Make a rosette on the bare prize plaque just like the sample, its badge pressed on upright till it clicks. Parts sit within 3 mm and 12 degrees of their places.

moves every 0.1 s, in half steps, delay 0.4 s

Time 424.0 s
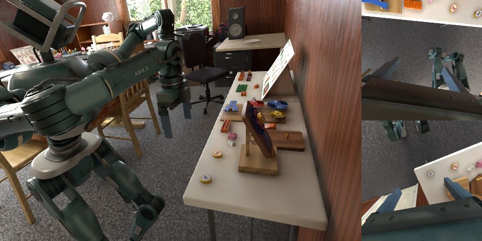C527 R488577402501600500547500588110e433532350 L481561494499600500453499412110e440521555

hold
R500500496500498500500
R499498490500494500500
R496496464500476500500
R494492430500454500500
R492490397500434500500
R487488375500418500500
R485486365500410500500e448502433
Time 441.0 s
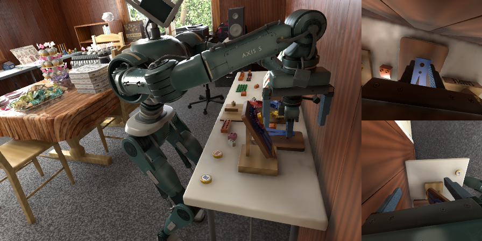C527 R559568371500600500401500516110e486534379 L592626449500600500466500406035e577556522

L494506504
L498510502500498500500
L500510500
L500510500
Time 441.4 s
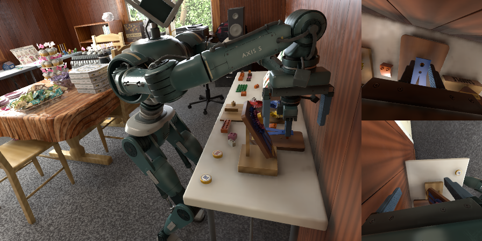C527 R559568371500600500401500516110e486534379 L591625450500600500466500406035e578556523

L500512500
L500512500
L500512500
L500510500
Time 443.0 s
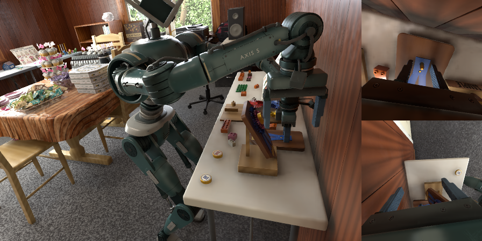C527 R557569372500600500401500517093e485535378 L590631450500600500467500406050e577559522

R411578554502516502500 L512442522e510464520
R413580555500516500500 L519452530502500500500
R413580555500514500500 L519468534
R413580553502514502500 L514484526
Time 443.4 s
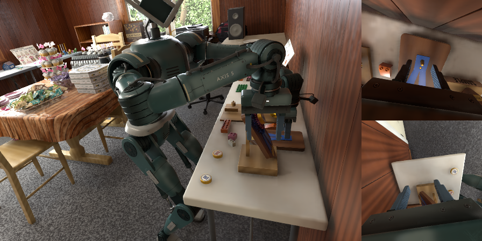C527 R544581380500600499403501524062e471542370 L590626450500600500467500406050e578557523

R413578553502514502500 L508494514
R419576549500514500500
R429572543500512500500
R449558531502508502500
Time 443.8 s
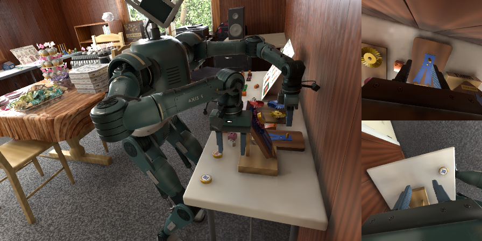C527 R523601393501600499407501536054e454549366 L594616457500600500467500406050e580551529

R470542517502506500500
R486524508500502500500
R496510502
hold
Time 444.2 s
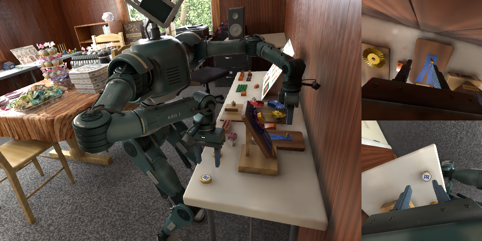C527 R506617403500600500411500545054e441554366 L594615458500600501467501406050e580550531

hold
hold
hold
hold
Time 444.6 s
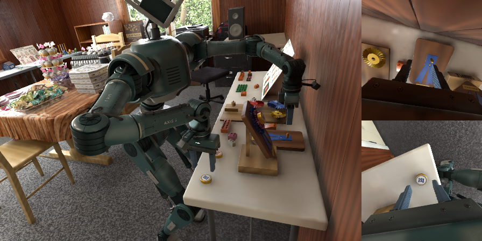C527 R504621404500600500411500546054e438556367 L594616458500600501467501406050e580550531

R502514502
R504530504
R506548504
R506558502500502500500
R504546502
R502526500
R498510500
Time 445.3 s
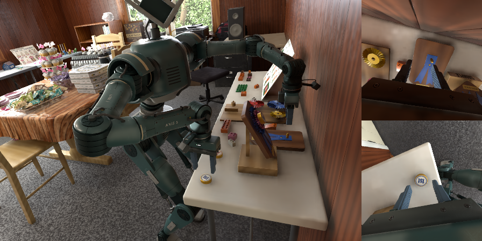C527 R504625405500600500411500546054e440558367 L594616458500600501467501406050e580551531

hold
R500500500
hold
R500500500500500500460 L500500500500500500540
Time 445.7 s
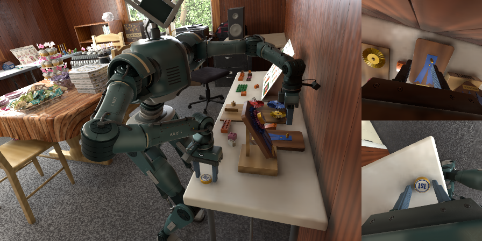C527 R505634405500600500412500547054e442561367 L594616458500600501467501406050e580551531

R500500500500500500460 L500500500500500500540
R500500500500500500460 L500500500500500500540
R500500498500500500460 L500500500500500500540
L500500500500500500537
R500500500
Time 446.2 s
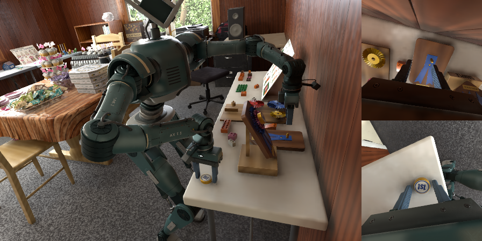C527 R505634405500600500412500547050e442561367 L594616458500600501467501406055e580551531

hold
hold
hold
hold
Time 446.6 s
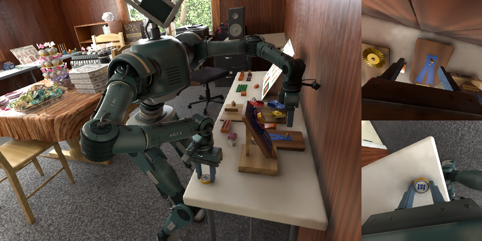C527 R505635405500600500412500547038e442561367 L594616458500600501467501406091e580551531

L500500502
R500496500 L502500508
R500486500e500488498 L504500518
R502464500 L509498548500498500500
R504442498500502500500 L515498584
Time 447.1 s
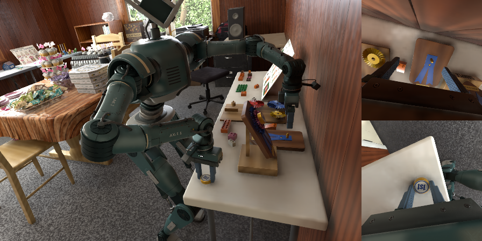C527 R505635405500600500412500547038e442561367 L594616458500600501467501406110e580551531

R518432490500508500500 L520498614
R536434479500516500500 L522500630500498500500
R557450467500526502500 L522500638e480490624
R565468461500530502500 L522500638e470488618
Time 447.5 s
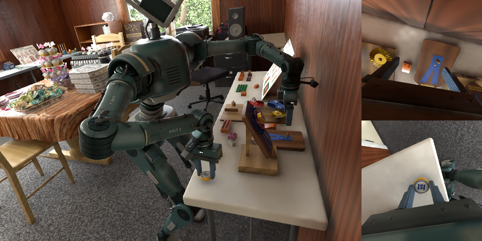C527 R505629405500600500412500547038e441559367 L596615466500600501468501405110e580550536

R549484471500524500500 L524498638500498500500e460494613
R526494486498512498500 L524500632e454498601
R510498494498504498500 L518502612
R502500498 L513506582
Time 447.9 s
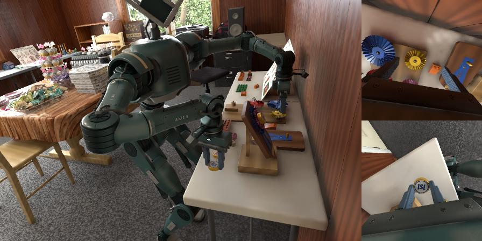C527 R514616400500600500420499560038e445555366 L600615494500600500468500405110e578549562

L507506546
L504504516502498500500
L502502502
hold
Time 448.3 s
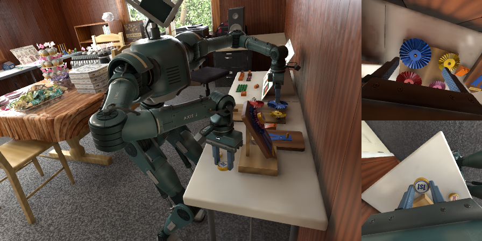C527 R520615397500600500425500566038e450555366 L605615520500600499469499405110e569549584

L500500500
hold
L500500500
hold
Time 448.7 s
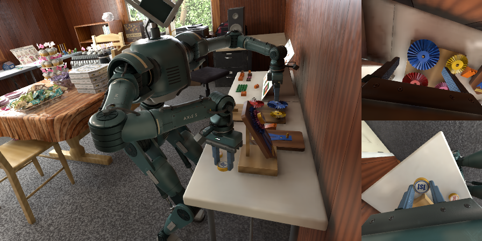C527 R520615397500600500425500566038e450555366 L606616524500600500470500405110e567549588

hold
L504512496
L510526494
L512542492500502502500
L510552494
L504542496
L502524498
L500510500
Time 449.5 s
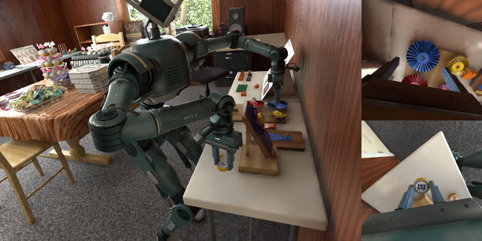C527 R519615397500600500425500566038e450555366 L607619524500600500470500405110e567550586

hold
hold
hold
L500500500498500500486
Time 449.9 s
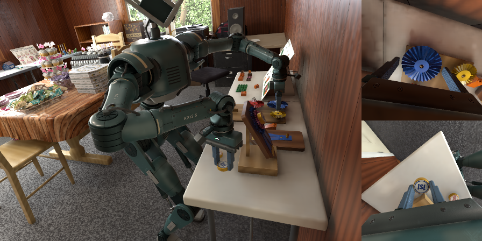C527 R520615397500600500425500566038e450555366 L608627523499600500469500405110e569553584

hold
L500500500500500500500
hold
hold
hold
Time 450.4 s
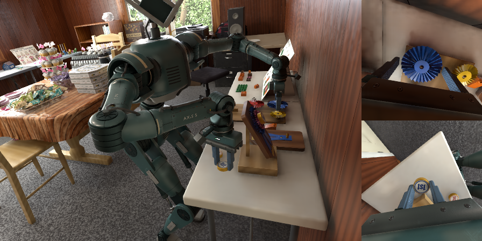C527 R520615397500600500425500566038e450555366 L608628523500600500469499405110e569553584

L500498500
L500496500
L500488500
L500476500
L498466492500498500500
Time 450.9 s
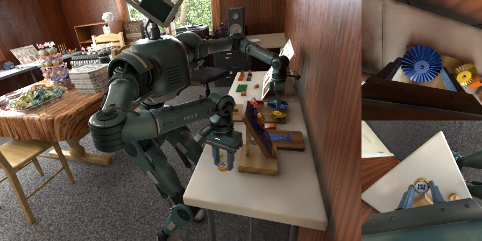C527 R520615397500600500425500566038e450555366 L608628523499600500469499405099e569553584

L494462478500494500500
L489470452500486500500e516488474
L483482420500478500500e529492448
L478494394500472500500e537500425
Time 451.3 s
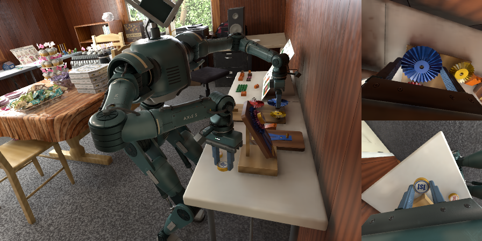C527 R520615397500600500425500566038e450555366 L608625523500600500469499405099e569552584

L472502380500468500500e538504411
L470506375500466500500e534504401
L470506373498466500500e528504392
L472504374498464500500
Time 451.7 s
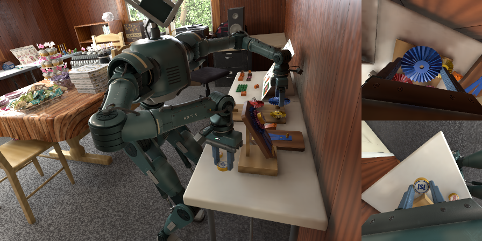C527 R520615397500600500425500566038e450555366 L605619509500600500482500402099e572550579

L472504374498464500500
L470506377500466500500
L472508386500468498500
L478512406498474498500
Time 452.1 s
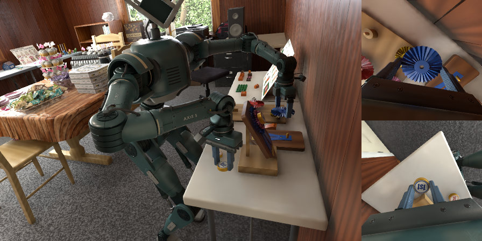C527 R520615397500600500425500566038e450555366 L599620482500600500507500400099e579551557

L485516436498482500500e487506438
L495514466498490500500
L498510488
hold
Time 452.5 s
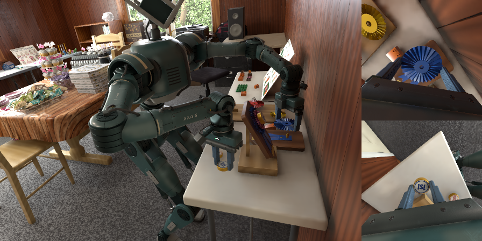C527 R520615397500600500425500566038e450556366 L592621456500600501532500405099e580554532

L500502500
hold
hold
hold
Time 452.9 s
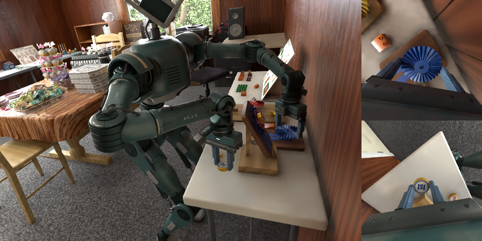C527 R520615397500600500425500566038e450555366 L591624450500600500538500408099e578555523

hold
L500502500
L500506502
L500510502
L500510502
L502510500
L502510500
L500512500
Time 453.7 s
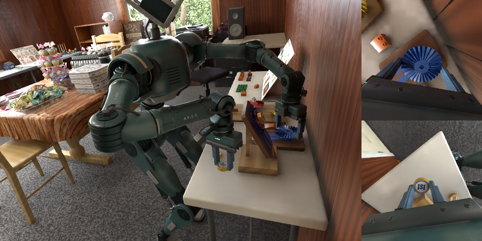C527 R520615397500600500425500566038e450555366 L591624450500600500538499408099e578555523

L500512500
L500512500
L500510500
L500510500
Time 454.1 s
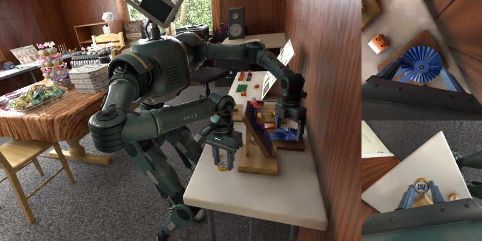C527 R520615397500600500425500566038e450555366 L591627450500600500538500408099e578557523

L500510500
L500508500
hold
L500502500
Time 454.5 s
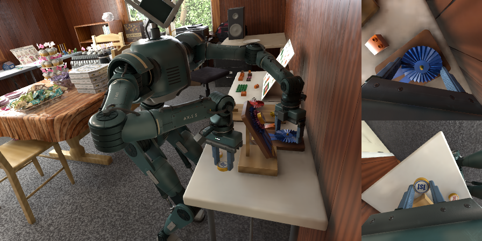C527 R520615397500600500425500566038e450555366 L591629450500600500538500408099e577558522

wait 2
L500500500500500500511
L500498500
L500494500
L500488500
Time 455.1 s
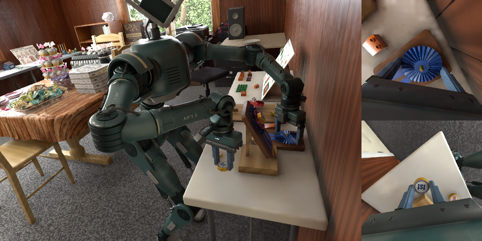C527 R520615397500600500425500566038e450555366 L591631450500600500538500408099e577559522

L500472502
L498454506
L490448528500504500500
L481452554500508500500
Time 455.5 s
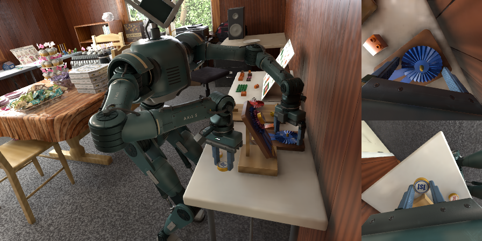C527 R520615397500600500425500566038e450555366 L591630450500600500538500408110e577559522

L471468586500512500500e514474590
L462482609500514500500e510476610
Re502496500 L456494623502516500500
L454496627502518502500
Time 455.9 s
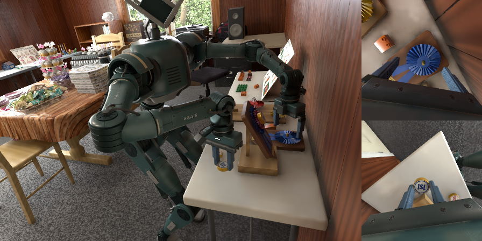C527 R520615397500600500425500566038e450555366 L590622452500600500537499407110e579554526

L456496625502518502500
L456502619502516502500
L464502597502514500500
L475506574502510500500
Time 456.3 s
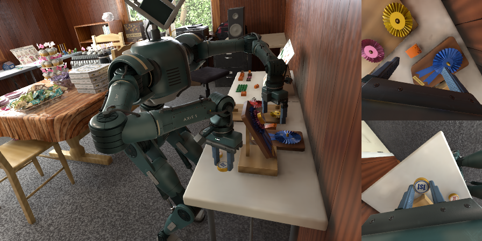C527 R519615397500600500425500566038e450555366 L582617475501600500527499404110e581549549

L487508540
L494504516502502502500
L498502504
hold
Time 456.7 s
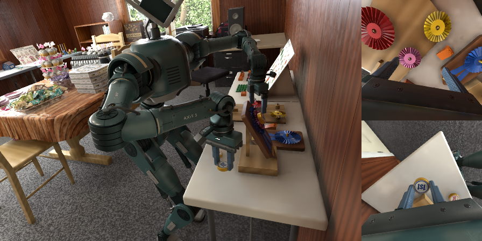C527 R520615397500600500425500566038e450555366 L573616499501600499515499401110e574548574

hold
hold
hold
L500510502500500500474
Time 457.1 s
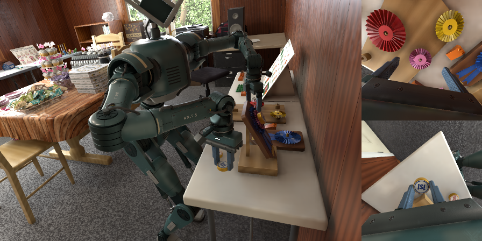C527 R519615397500600500425500566038e450555366 L571617505500600500513500401110e572549579

L500522504
L498538504
L498546504498502500500
L500538502
L500522502
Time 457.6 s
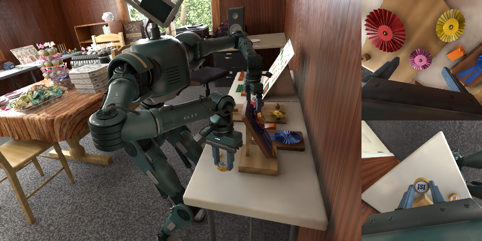C527 R520615397500600500425500566038e450555366 L571619505500600500513500401105e572549579

L500508500
hold
hold
hold
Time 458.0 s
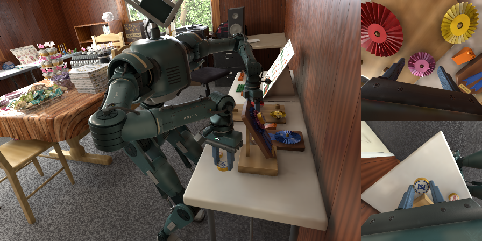C527 R520615397500600500425500566038e450555366 L571627506500600500512500401084e572553579

L500500500500500500482
hold
hold
hold
L500498500
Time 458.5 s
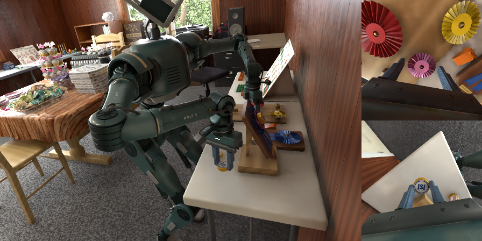C527 R520615397500600500425500566038e450555366 L571627506500600500512500401083e572553579

L500496500
L500488500
L500478498
L502468492
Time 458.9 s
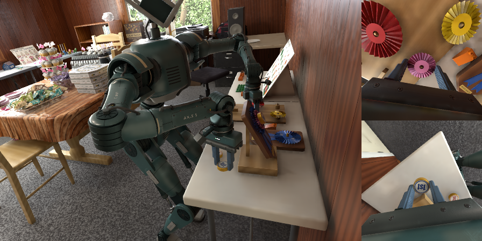C527 R520615397500600500425500566038e450555366 L571627506500600500512500401069e572553579

L506464480500504500500
L517470454500510500500
L529484424502516500500
L536494399500522500500e536494401
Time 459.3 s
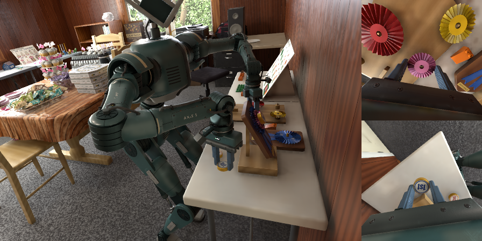C527 R520615397500600500425500566038e450555366 L571625506500600499512499401069e572552579

L540502385500526498500
L542504381500526498500
L542506381500526500500
L542508385498526500500
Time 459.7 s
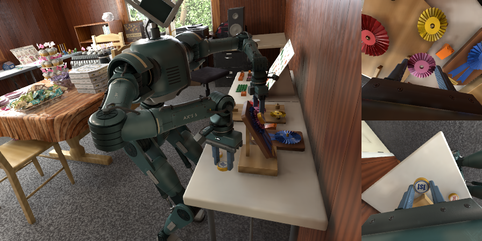C527 R519615397500600500425500566038e450555366 L575619496500600500505500400069e576551570

L538510393498524498500
L531514413498520498500
L523518442500514498500e487508436
L515516470e491506468
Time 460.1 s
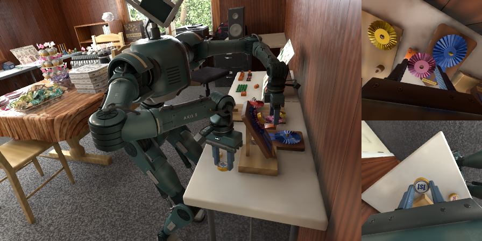C527 R520615397500600500425500566038e450555366 L585620467500600501483501401069e581551544

L506508488498502500500e496504490
L502504498e500502500
L500504502
hold
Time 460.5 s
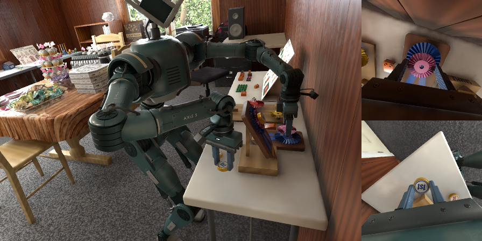C527 R520615397500600500425500566038e450555366 L591623451500600501471501404069e578554524

L500500500
hold
hold
hold
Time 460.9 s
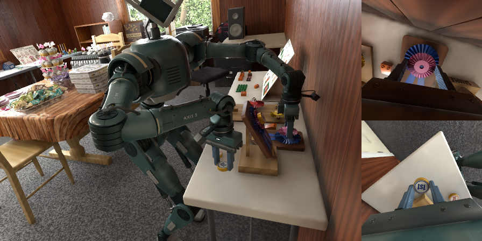C527 R520615397500600500425500566038e450555366 L591624450500600500470500405069e578555523

L500504500
L500508500
L500510500
L500510500
L500510500
L500510500
